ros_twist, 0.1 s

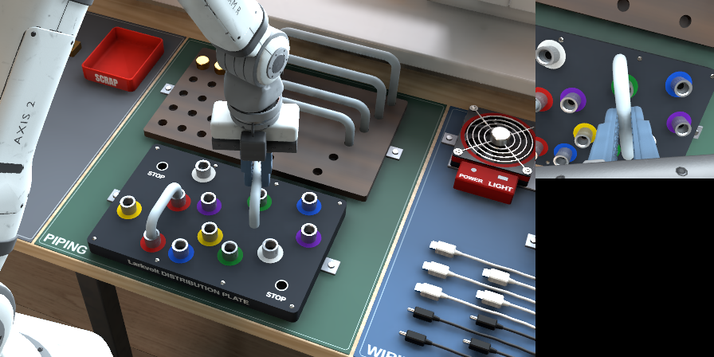R 491 -175 81, 0 0 -100, 21 -98 0, 12. Camera -251 -409 939, 64 19 -74, 27 -96 -1

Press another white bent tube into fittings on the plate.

twist: {linear: {x: -0.088, y: 0.021, z: 0.003}, angular: {x: 0.00, y: -0.01, z: -0.73}}
gripper: {position: 0.000}
